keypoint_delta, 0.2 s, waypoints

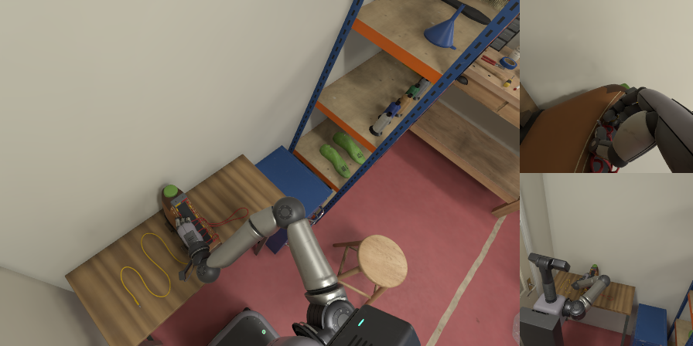R -105 920 334, -18 72 67, -56 -63 53, 4, tips 14 27 90, 15 52 91, 5 37 62, -8 34 55. Base. Camera 1043, 14 84 52, 99 -17 0

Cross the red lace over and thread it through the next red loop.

R500501500498496503503502498t500502500i500497500m500500500r500500500 B500500500
